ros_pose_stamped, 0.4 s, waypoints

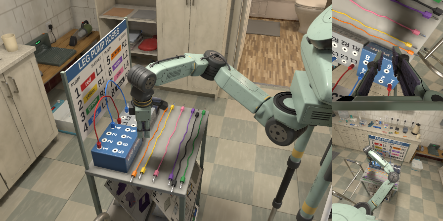R 732 85 150, 7 -12 -99, -30 94 -13, 22. Camera 479 859 858, 17 -78 -60, -98 -20 -1
pose: {position: {x: 0.7317, y: 0.0854, z: 0.1505}, orientation: {x: -0.155, y: 0.986, z: -0.062, w: 0.025}}
gripper: {position: 0.0218}

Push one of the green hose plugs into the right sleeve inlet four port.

pose: {position: {x: 0.6481, y: -0.0531, z: 0.1300}, orientation: {x: -0.367, y: 0.922, z: -0.080, w: -0.089}}
